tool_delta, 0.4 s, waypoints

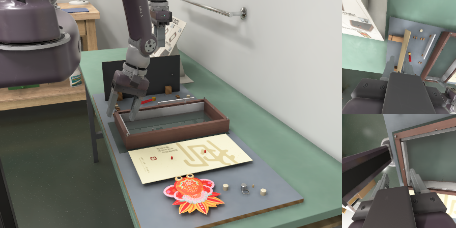R -148 434 897, -32 94 -12, 89 34 31, 60. L -43 310 1263, 1 100 0, 33 0 -94, 26. Base. Camera 524, 0 44 90, 100 0 0

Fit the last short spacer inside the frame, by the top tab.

R499500500 L483640567500500500492
